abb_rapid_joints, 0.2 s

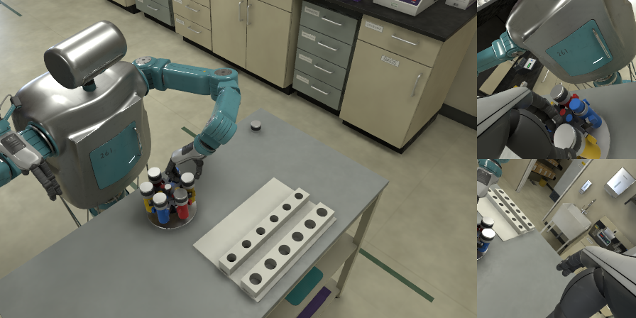R joints 144 77 -59 132 115 -115 60, 300 -314 322, 0 0 -100, 100 -1 0, 96, tips 15 -12 123, 21 106 124, 4 106 125. L joints 109 15 -82 76 130 -93 -78, 455 13 149, 0 -1 -100, 81 59 0, 41, tips 15 -18 124, 21 -75 125, 4 -75 125. Torso joints 209. Base. Camera 1035 -568 1016, -40 59 -70, 83 56 1
T_ROB_R: MoveAbsJ [143.5,77.3,-58.7,131.5,115.4,-115.2,60.5], vmax, fine, tool0;
T_ROB_R: g_MoveTo 96.0;
T_ROB_R: Set_thumb [15.0,-12.1,123.1];
T_ROB_R: Set_index [21.2,105.7,124.2];
T_ROB_R: Set_middle [4.0,106.3,125.3];
T_ROB_L: MoveAbsJ [108.6,15.3,-82.4,76.4,130.4,-93.1,-77.8], vmax, fine, tool0;
T_ROB_L: g_MoveTo 41.4;
T_ROB_L: Set_thumb [15.4,-18.5,124.3];
T_ROB_L: Set_index [21.2,-74.8,125.4];
T_ROB_L: Set_middle [4.2,-74.9,125.3];
Set_torso [209.1];
Set_base [0.0,0.0,0.0];

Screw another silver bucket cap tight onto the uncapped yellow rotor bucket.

T_ROB_R: MoveAbsJ [143.8,77.1,-58.5,131.2,115.5,-115.6,60.5], vmax, fine, tool0;
T_ROB_R: Set_thumb [15.0,-12.0,123.1];
T_ROB_R: Set_index [21.2,105.6,124.3];
T_ROB_L: MoveAbsJ [111.4,24.5,-85.1,89.9,127.3,-75.2,-54.0], vmax, fine, tool0;
T_ROB_L: g_MoveTo 41.3;
T_ROB_L: Set_thumb [15.2,-18.0,124.3];
T_ROB_L: Set_index [21.2,-75.3,125.4];
T_ROB_L: Set_middle [4.3,-74.9,125.2];
Set_torso [207.2];
